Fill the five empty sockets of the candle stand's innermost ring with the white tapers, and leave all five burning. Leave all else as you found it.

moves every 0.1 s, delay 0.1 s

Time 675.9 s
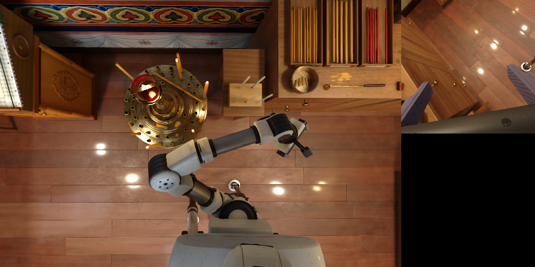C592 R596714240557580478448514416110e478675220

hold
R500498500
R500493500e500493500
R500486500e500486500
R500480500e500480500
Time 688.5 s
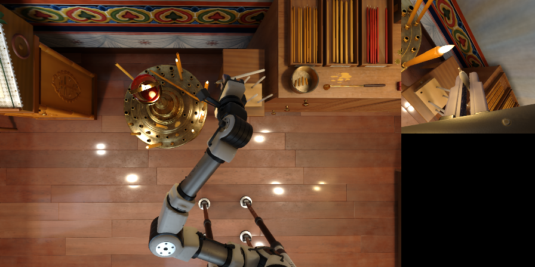C592 R523678293497571571521431570007e481666177

R488500507502491497500
R494500503501495498500
R498499501
hold
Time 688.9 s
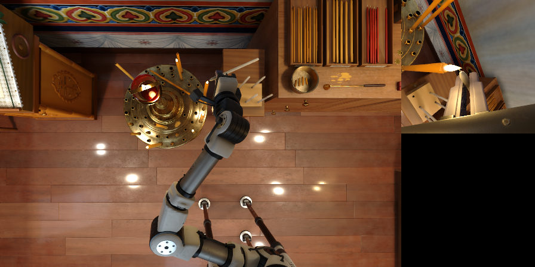C592 R519678295494570571513430570007e481666177

hold
hold
hold
hold
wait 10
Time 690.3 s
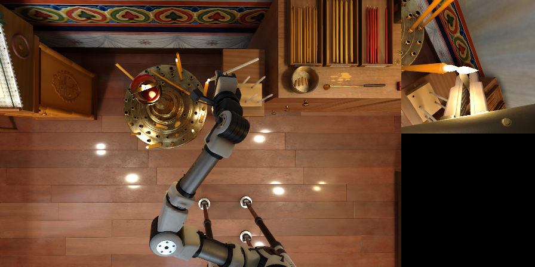C592 R520678295494570571513430570007e481666177

R510493494500505501500
R519484487500510503500
R518473476499513506500
R510466466497515508500
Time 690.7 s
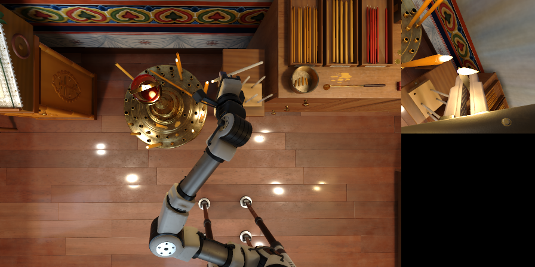C592 R525673291498570572522430568007e481664175

R500463460495515509500
R492462458495513510500
R485463459496512511500
R481464459496512512500
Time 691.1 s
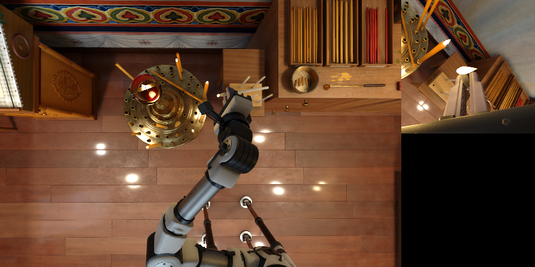C592 R524657274502574568545439565007e480657165

R477465459497513513500
R474466459498513513500
R471467461499514513500
R468469462500517514500
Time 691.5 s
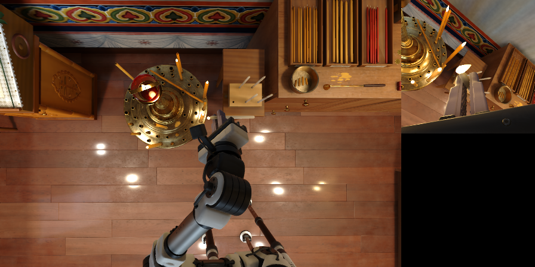C592 R515644258501576565565450557007e479654156

R465474466501520514500
R462480470502522513500
R460489479503523512500
R460499488504524511500
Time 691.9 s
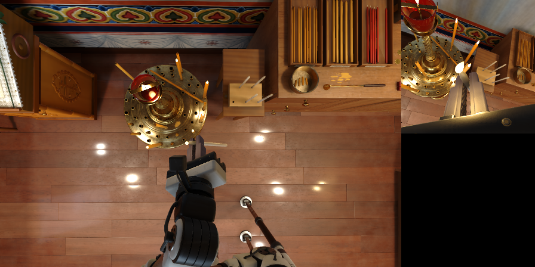C592 R499632242506574566589466530007e475658146

R458510499505525509500
R457519508505524508500
R457527516505521507500
R460530521505518506500
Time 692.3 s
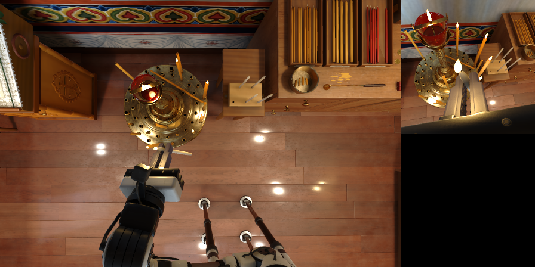C592 R481637243521571567597477495007e472670149

R464531523504514505500
R468530522504511504500
R471530522505508504500
R473531523505506505500
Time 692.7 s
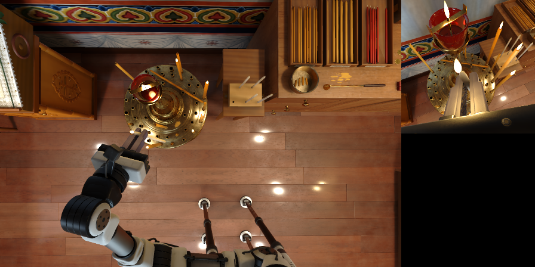C592 R466651253530568567595484474007e471678156

R475534524505505505500
R477537526505504506500e501523513
R483538523505501507500
R490536519504498507500
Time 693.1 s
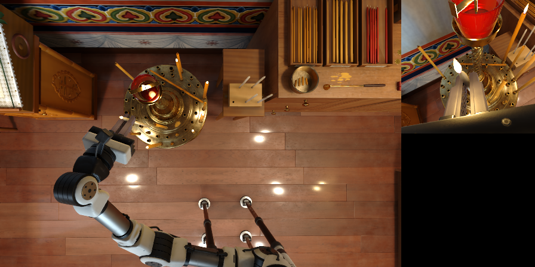C592 R455666263529565570594494466007e471687161

R495529510503497504500
R499522503
R500512500
R500504500
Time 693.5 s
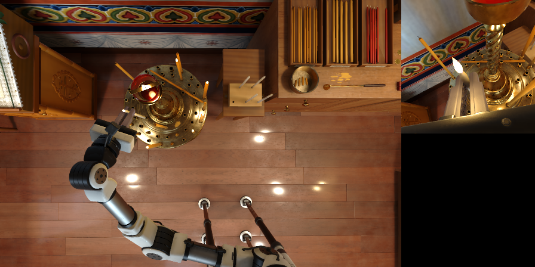C592 R454677267524564573595500469007e471694159

hold
R500500500500500501500
R500500500
hold
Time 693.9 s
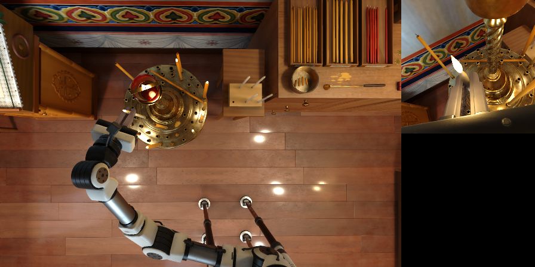C592 R454678267524564573595500469007e471695159

hold
R501503500
R502505501
R501506501
R501505501
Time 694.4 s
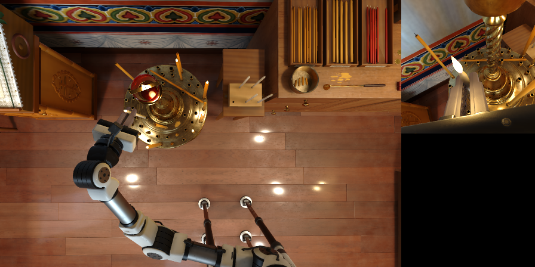C592 R454679267524564573595500469007e471696159

R500505500
R500504500
R500505500
R501505500
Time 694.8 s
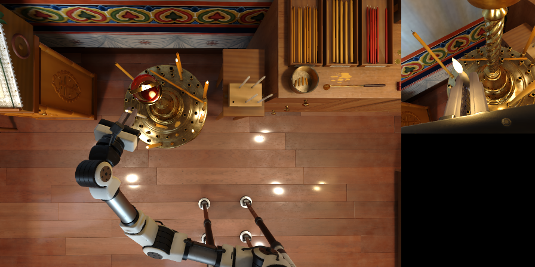C592 R454681267523564573595501469007e471697158

hold
hold
hold
R500499500500500499500
R500500500
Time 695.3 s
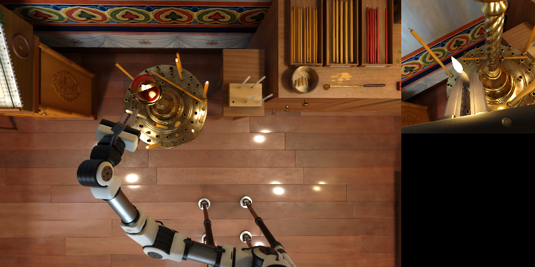C592 R454682267523565573595501469007e471698158

R500505500
R501509500
R500509500
R500507500
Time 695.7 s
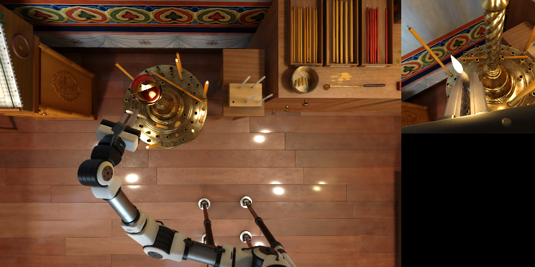C592 R454685267523565573595500469007e471700157

hold
hold
R500502501
hold
R500502501500500500515
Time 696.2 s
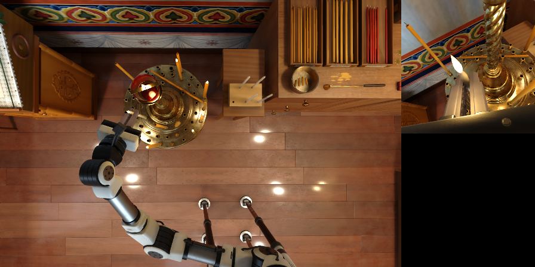C592 R454685267523564573595501469007e471700157

hold
hold
hold
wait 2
R500499499
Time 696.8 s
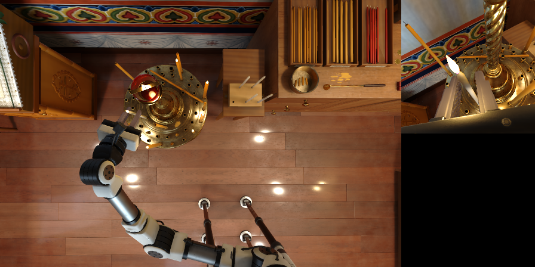C592 R454686268524564573595500469022e471701157

R499495494
R496489488
R494484482
R494483481
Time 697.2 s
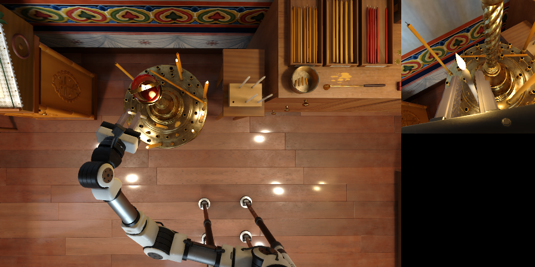C592 R453683264524564573595500469022e470699155

R496489488
hold
hold
R500501500
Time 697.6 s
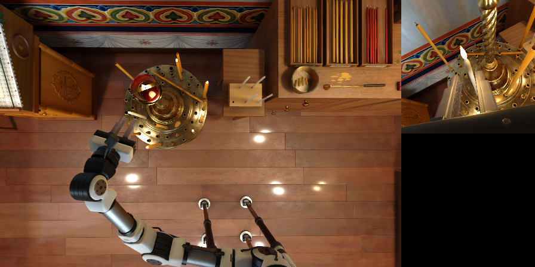C592 R452679260524564573595500469022e470697153

hold
hold
R498489494501497503500
R497476489503494507500
R503466490509491510500
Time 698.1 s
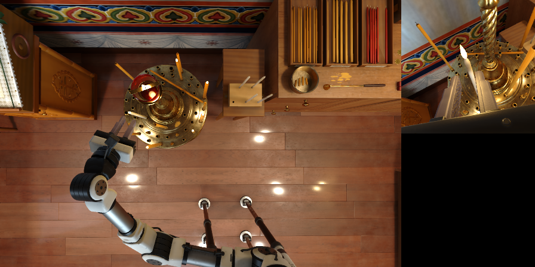C592 R451676258519564574596504472022e469696150

R512463496515490512500e499509483
R526464504518489511500
R537468509518487509523
R545472509515485508500
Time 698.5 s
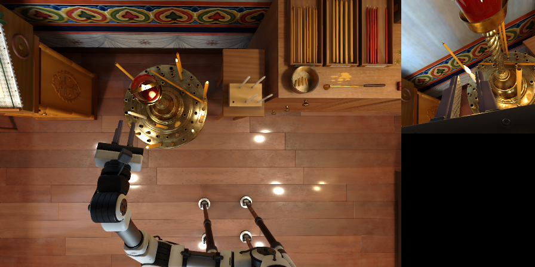C592 R458661258497548588597523490022e469699144

R547474507512483506500
R548477505509482505500
R549480502506482503500
R550484496505482500500
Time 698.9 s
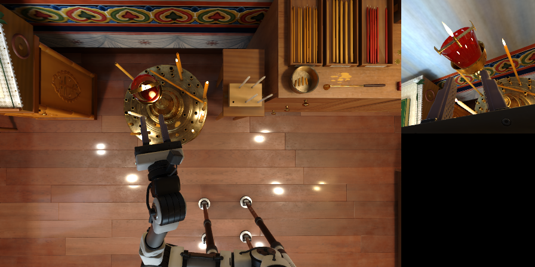C592 R478651260470533590593531519045e469691147

R550487490505483498500
R548495481504488494500
R546503473503493489500
R540511465502500486500
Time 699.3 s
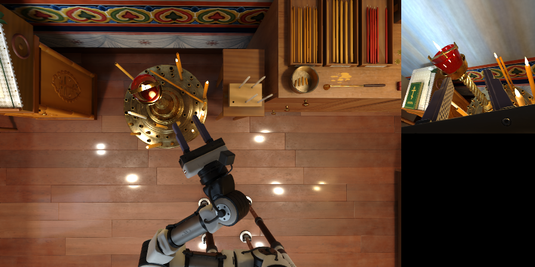C592 R500647254454529584588524540045e471680155

R534515461501507486500e497512487
R526516461500511487500e494518472
R521514465499513489500e495523473
R516511473499513492500e497527483
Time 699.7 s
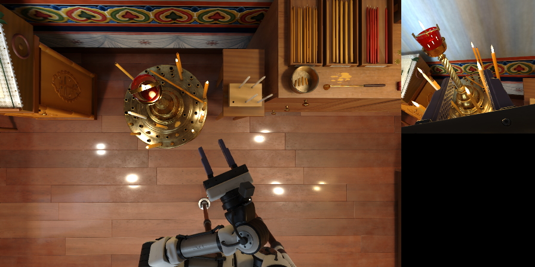C592 R513652238468535588595506532045e469687147

R512508481499511494500
R506505489
hold
R501500500500501500500
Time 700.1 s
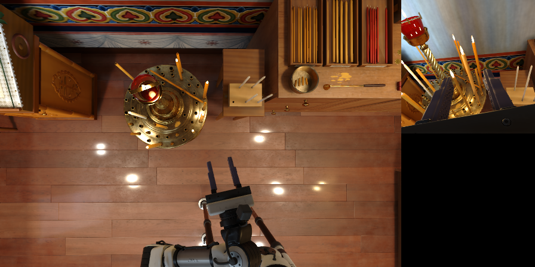C592 R517655231481537591598500520045e469693145

hold
R501501501
R505508507498501499500
R511518514495503499500
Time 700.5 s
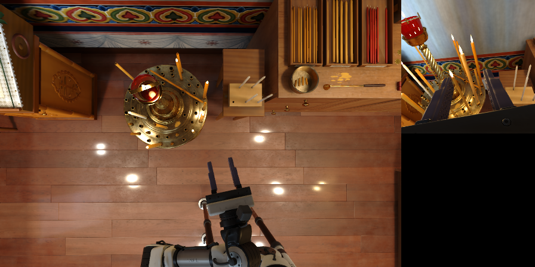C592 R518656231482537591598500520045e469694146

R517528521493504499500
R520534525492505499500
R523538527491505498500
R524539528491506498500
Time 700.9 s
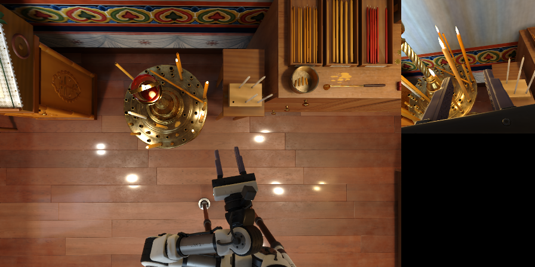C592 R525668241488547587599500513045e470696155

R525539529491506499500
R525539529491506500500
R525539528491506500500
R525539528491506500500
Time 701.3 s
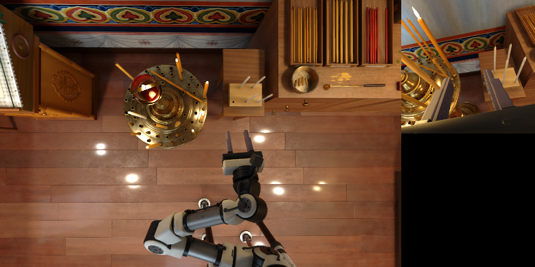C592 R536685253496559581600500505045e473699167

R525539528491506500500
R524540528491506501500
R524540528491506501500
R524539527491506500500
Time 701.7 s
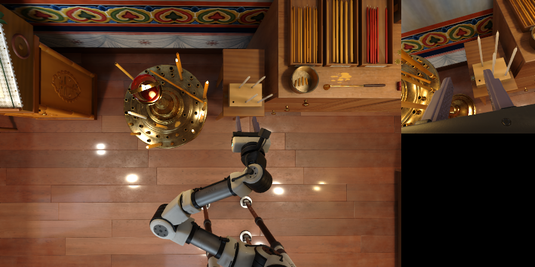C592 R547702265502569572600501496045e479702179

R522538527491506500500
R521537526492506500500
R518534523493505500500
R515528520494504500500
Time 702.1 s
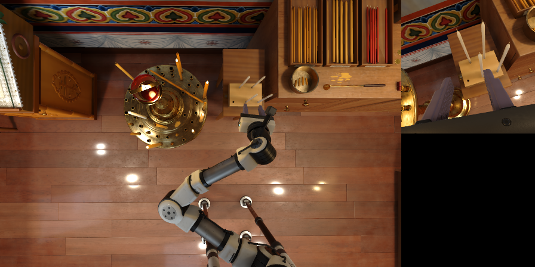C592 R556719277508578562599500487045e485705189

R511521516495503500500
R509515511497503500500
R505509506
hold
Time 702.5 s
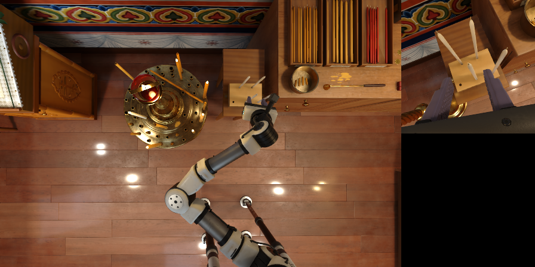C592 R561727283510582556598499482045e489707194

hold
hold
hold
R501506504
R502513509500500501500
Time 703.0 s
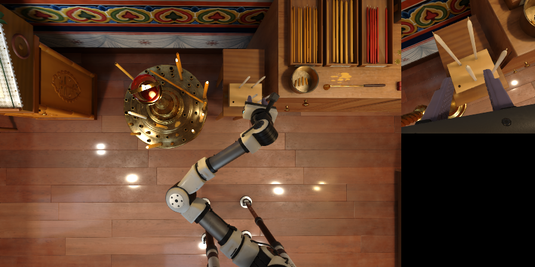C592 R561727283510582557598499483045e489708194

R503518512
R504518512
R503514509
R501510506
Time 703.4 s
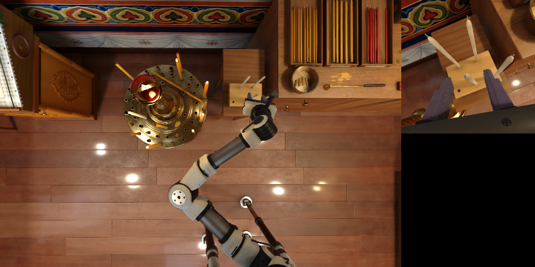C592 R562735288510582556598500483045e491710196

hold
R500501501
hold
R500500500500500500460
R500500500500500500460
R500500500500500500460
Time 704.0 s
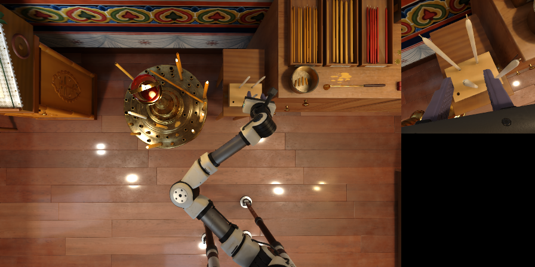C592 R563737289510582557598500483045e492711196

hold
R500500500500500500460
R500500500500500500472
hold
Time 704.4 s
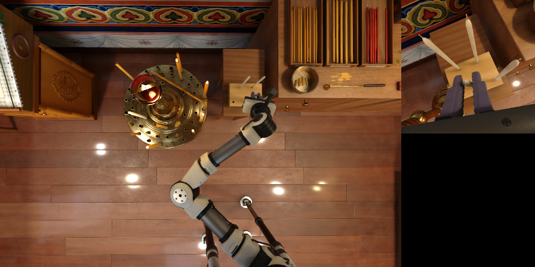C592 R563737289510582557598500483008e492711196

hold
hold
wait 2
R500488500
R500474500
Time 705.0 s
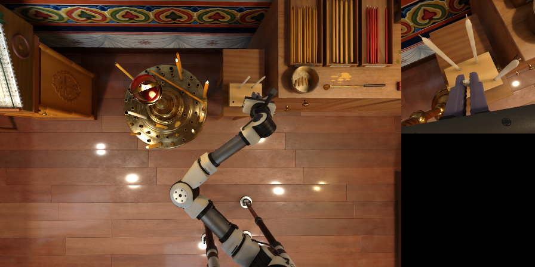C592 R563735289510582557598500483007e492710196

R500461500
R499454500500499500500
R496452497499497498500
R492455492499495495500
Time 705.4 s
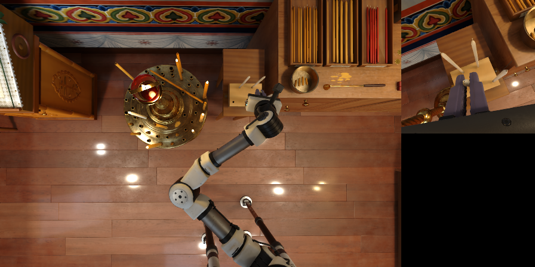C592 R562719289510582556599499484007e492703199

R484463486499490489500
R477471481499484484500
R473475478499482482500e484512478
R472474477500482482500
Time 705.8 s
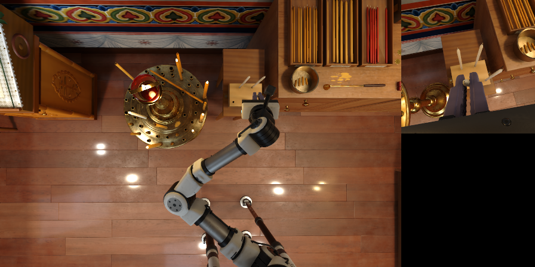C592 R553702281515580558597478504007e486700192

R472474476501482481500
R471474475502482481500
R470475475501482482500
R469475475499483482500
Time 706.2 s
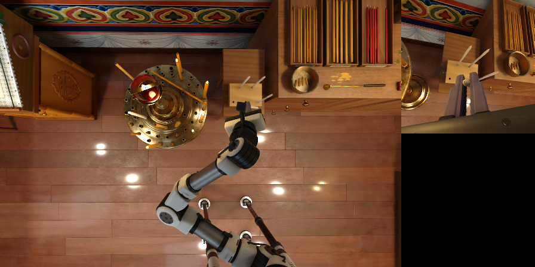C592 R541691270520574564583452528007e480705181

R468477477496483482500
R468481479494484481500
R469484482493486480500
R469487484492487479500
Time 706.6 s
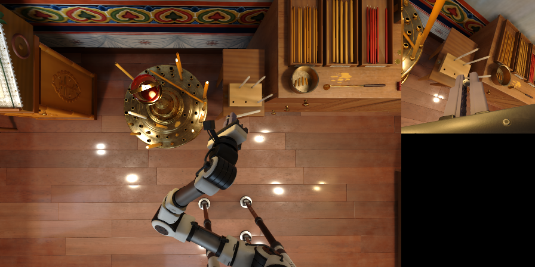C592 R527683261526572564558435550007e476707172

R470488487492489479500
R471489489493491479500
R474491492495492481500
R477492494496494483500
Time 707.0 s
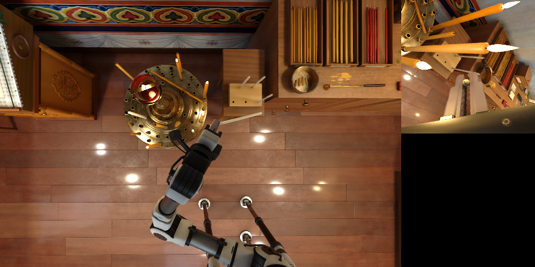C592 R515678256539569561528428563007e475709167

R482494496497496487500
R487496498498497490500
R493498500
R497500500
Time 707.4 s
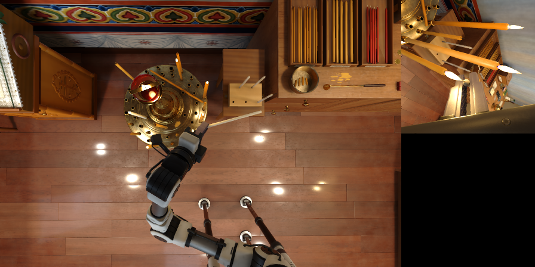C592 R509676255546564561514427566007e475711165

R500500500500500500500
R500500500
hold
hold
R500500501
